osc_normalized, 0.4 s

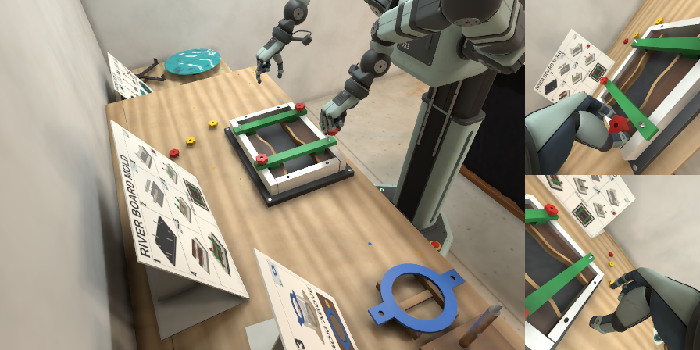R 503 -199 174, 1 1 -100, 100 -1 1, 38, tips 13 5 104, 13 74 105, 5 37 62, -8 33 55. L 435 75 126, 0 0 -100, -100 3 0, 15, tips 13 -20 105, 12 -57 105, 6 -38 52, -8 -36 47. Base. Camera 856 707 681, -23 -69 -69, -92 38 -7

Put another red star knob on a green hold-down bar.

[0.001, 0.002, 0.000, 0.000, 0.000, 0.000, 0.06, 0.000, 0.000, 0.000, 0.000, 0.000, 0.000, 0.000, 0.000, 0.000, 0.000, 0.000, 0.000, -0.018, -0.117, -0.074, 0.003, -0.003, 0.043, 1.00, 0.000, 0.000, 0.000, 0.000, 0.000, 0.000, 0.000, 0.000, 0.000, 0.000, 0.000, 0.000, 0.000, 0.000, 0.000]
